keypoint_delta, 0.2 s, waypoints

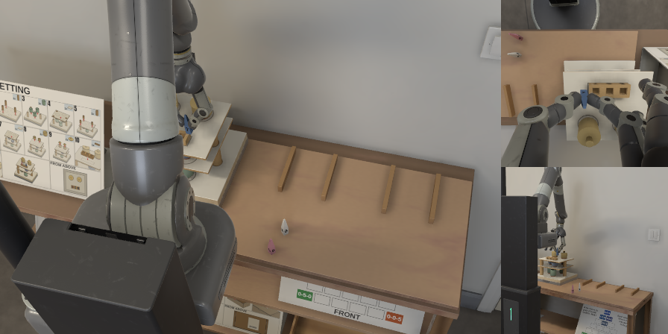R -228 1020 992, -5 99 -13, -94 0 35, 6, tips 0 -16 175, 30 94 176, 0 13 177, -30 95 176. Camera 1302, -6 77 63, 100 7 0

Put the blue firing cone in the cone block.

R480499513497501504508501498t500507497i500501500m500488495r500500500
